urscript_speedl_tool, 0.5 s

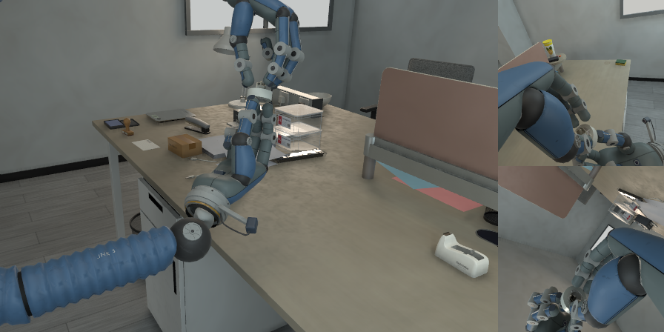R 21 239 927, 16 -91 38, 38 41 83, 27, tips 27 49 198, 42 101 199, 11 102 200, -18 64 105. L 28 168 940, -6 94 -35, -91 9 39, 27, tips 26 -48 198, 42 -101 200, 11 -101 199, -19 -65 106. Camera 625, 1 37 93, 100 -2 0

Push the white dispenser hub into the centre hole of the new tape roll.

speedl(in_tool([0.000, 0.000, 0.000, 0.00, 0.00, 0.00]), a=5) # right
rq_move(210) # right
set_thumb([0.000, 0.000, 0.000]) # right
set_index([0.000, 0.000, 0.000]) # right
set_middle([0.000, 0.000, 0.000]) # right
set_ring([0.000, 0.000, 0.000]) # right
speedl(in_tool([0.002, -0.002, 0.005, -0.05, -0.01, -0.13]), a=5) # left
rq_move(226) # left
set_thumb([0.000, -0.011, 0.000]) # left
set_index([0.000, 0.010, 0.000]) # left
set_middle([-0.001, 0.011, 0.000]) # left
set_ring([0.000, 0.000, 0.001]) # left
